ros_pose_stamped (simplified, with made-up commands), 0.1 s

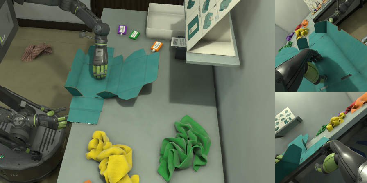R 388 -208 776, 68 72 -14, 73 -65 18, 41, tips 15 19 125, 21 75 125, 4 75 125, -12 76 122, -28 78 109. L 503 47 817, 3 -1 -100, 0 100 -1, 57, tips 12 -12 124, 21 -83 125, 4 -85 125, -12 -86 122, -28 -88 109. Base. Camera 746 -1184 2028, -2 68 -74, 100 7 4
right_pose: {position: {x: 0.3877, y: -0.2083, z: 0.7756}, orientation: {x: -0.664, y: -0.363, z: -0.622, w: 0.203}}
right_gripper: {position: 0.0412}
right_thumb: {thumb_x: 0.0151, thumb_y: 0.0188, thumb_z: 0.1245}
right_index: {index_x: 0.0209, index_y: 0.0752, index_z: 0.1252}
right_middle: {middle_x: 0.0042, middle_y: 0.0748, middle_z: 0.1249}
right_ring: {ring_x: -0.0122, ring_y: 0.0760, ring_z: 0.1218}
right_little: {little_x: -0.0277, little_y: 0.0778, little_z: 0.1090}
left_pose: {position: {x: 0.5028, y: 0.0473, z: 0.8171}, orientation: {x: 0.000, y: 1.000, z: -0.003, w: 0.013}}
left_gripper: {position: 0.0568}
left_thumb: {thumb_x: 0.0117, thumb_y: -0.0121, thumb_z: 0.1239}
left_index: {index_x: 0.0214, index_y: -0.0829, index_z: 0.1251}
left_middle: {middle_x: 0.0044, middle_y: -0.0848, middle_z: 0.1252}
left_ring: {ring_x: -0.0125, ring_y: -0.0861, ring_z: 0.1218}
left_little: {little_x: -0.0276, little_y: -0.0884, little_z: 0.1089}
base: {forward: 0.0000, left: 0.0000, turn_left: 0.000}

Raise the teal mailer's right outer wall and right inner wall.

right_pose: {position: {x: 0.3989, y: -0.2137, z: 0.7895}, orientation: {x: -0.651, y: -0.389, z: -0.632, w: 0.160}}
right_gripper: {position: 0.0414}
right_thumb: {thumb_x: 0.0151, thumb_y: 0.0194, thumb_z: 0.1243}
right_middle: {middle_x: 0.0038, middle_y: 0.0748, middle_z: 0.1249}
right_ring: {ring_x: -0.0122, ring_y: 0.0759, ring_z: 0.1218}
right_little: {little_x: -0.0277, little_y: 0.0777, little_z: 0.1090}
left_pose: {position: {x: 0.4994, y: 0.0526, z: 0.7976}, orientation: {x: -0.002, y: 1.000, z: 0.001, w: 0.006}}
left_gripper: {position: 0.0636}
left_thumb: {thumb_x: 0.0181, thumb_y: -0.0066, thumb_z: 0.1249}
left_index: {index_x: 0.0204, index_y: -0.0865, index_z: 0.1251}
left_middle: {middle_x: 0.0043, middle_y: -0.0830, middle_z: 0.1253}
left_ring: {ring_x: -0.0124, ring_y: -0.0856, ring_z: 0.1218}
left_little: {little_x: -0.0275, little_y: -0.0885, little_z: 0.1089}
base: {forward: 0.0001, left: 0.0000, turn_left: 0.000}
